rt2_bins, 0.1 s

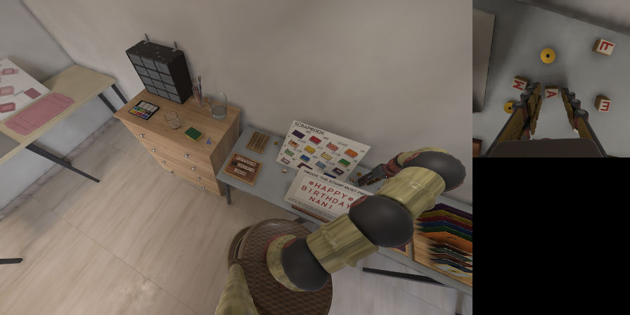R 494 -560 33, -1 0 -100, -2 -100 0, 38. Base. Camera 45 191 961, 50 6 -86, 12 -99 0

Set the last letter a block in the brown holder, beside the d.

0 128 128 128 128 128 128 216 128 128 128
